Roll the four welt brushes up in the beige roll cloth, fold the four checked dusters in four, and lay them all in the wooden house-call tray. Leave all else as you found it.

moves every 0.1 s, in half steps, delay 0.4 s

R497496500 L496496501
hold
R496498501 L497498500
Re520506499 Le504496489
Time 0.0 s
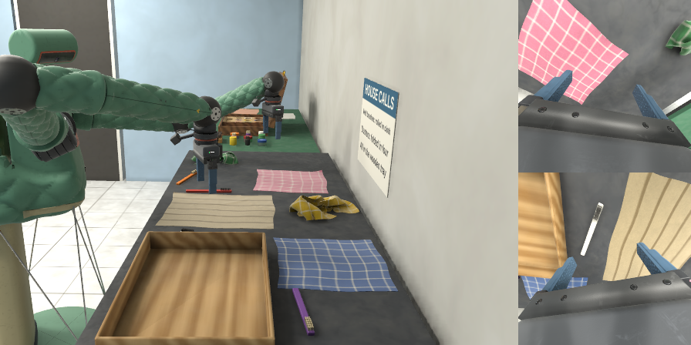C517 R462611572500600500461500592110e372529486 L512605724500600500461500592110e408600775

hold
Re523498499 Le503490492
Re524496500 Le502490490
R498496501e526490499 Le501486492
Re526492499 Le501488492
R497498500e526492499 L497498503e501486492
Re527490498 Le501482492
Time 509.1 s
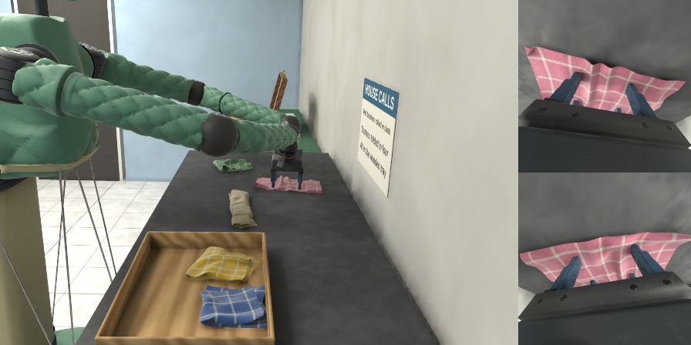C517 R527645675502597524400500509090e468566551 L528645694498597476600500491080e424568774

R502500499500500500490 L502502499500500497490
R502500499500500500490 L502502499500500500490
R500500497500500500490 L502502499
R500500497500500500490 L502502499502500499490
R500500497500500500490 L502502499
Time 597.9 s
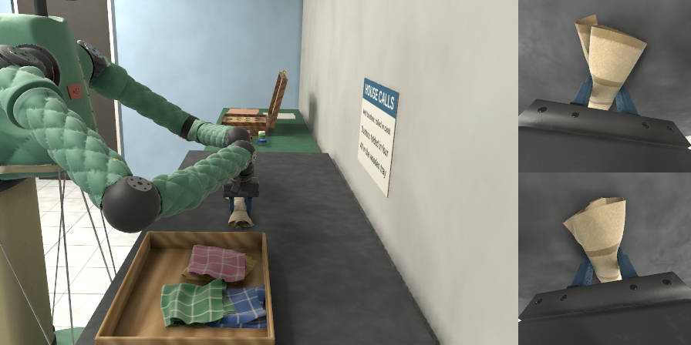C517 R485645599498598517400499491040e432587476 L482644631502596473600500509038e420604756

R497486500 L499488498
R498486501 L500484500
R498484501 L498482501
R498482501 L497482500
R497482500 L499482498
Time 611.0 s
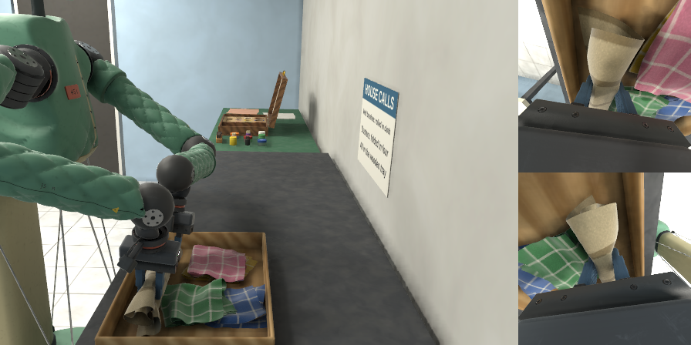C517 R444634464491598518401490505025e338530420 L445634496489596473599510495037e447601636

hold
R496502501500498500500 L494500502
R494508502500496497500 L490508501499498498500
R493514501500496497500 L487514501500496497500
R493514501500496497500 L487514503500494497500
R494514502 L489514502
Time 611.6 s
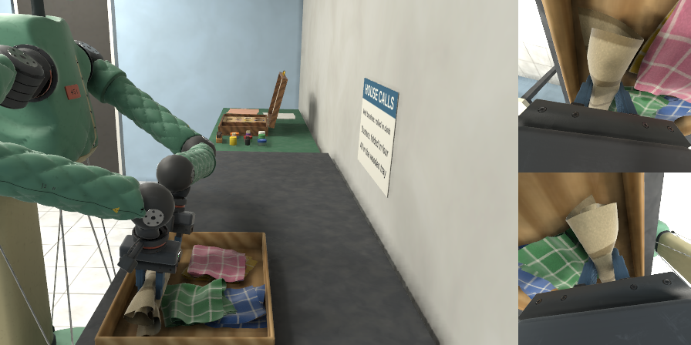C517 R444635464491598518401490504025e338530420 L444635496489596474599510495037e447601636

R494512502500498497500 L491512502499498498500
R494510502500498497500 L493512501499498498500
R494512502499498498500 L494512502500498497500
R494516502 L494510502
R496516501499498498497 L496508501
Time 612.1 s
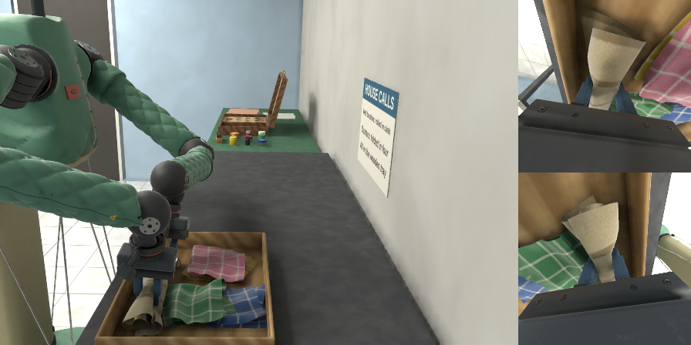C517 R443639464492598518400492501026e338530420 L442639496491596473600509498037e445604637

R496518501 L496506501
R496518501 L496502501500500500500
L498500501
R497518503 L498498501500500500500
L498498501
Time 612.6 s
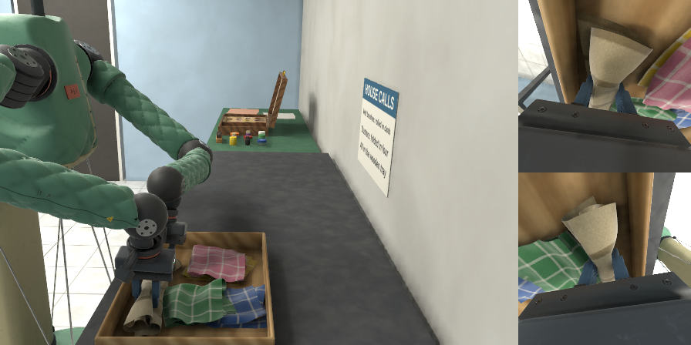C517 R442640464494598517400494499025e337530420 L441642496493596473600507500037e444605637

hold
hold
hold
hold
hold
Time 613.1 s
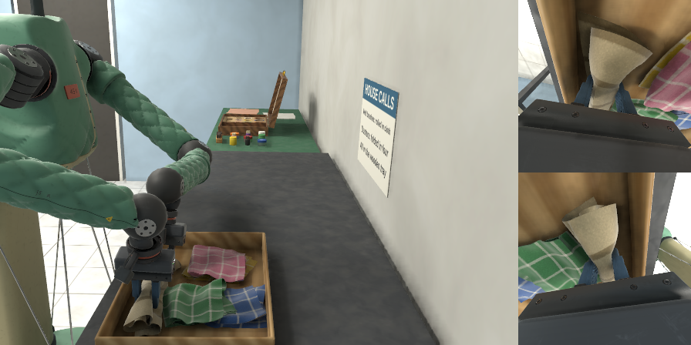C517 R442640464494598517400494499024e337530420 L441643496493596473600507500037e444605636

hold
hold
hold
hold
hold
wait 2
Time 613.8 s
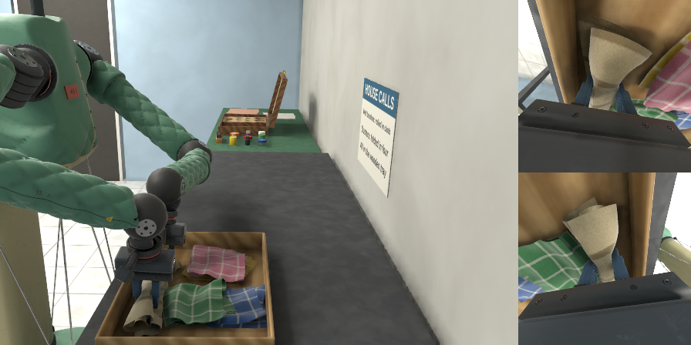C517 R442640464494598517400494499024e337530420 L441643496493596473600507500037e444605636

hold
hold
hold
hold
hold
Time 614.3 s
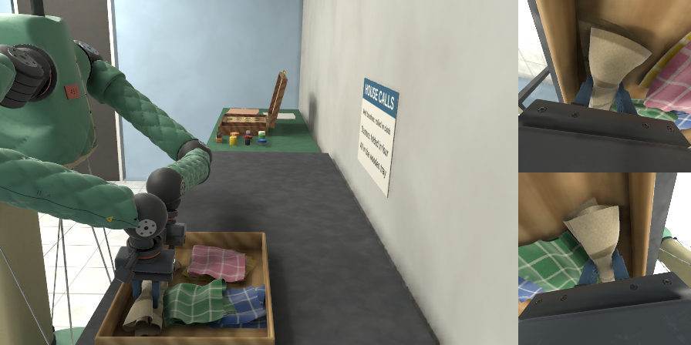C517 R443640464494598517400494499024e337530420 L441643496493596473600507500037e444605636

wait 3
R493512504 L498496501
R493506504 L498494501
R495500504
R495496504
R495494504 L497494503
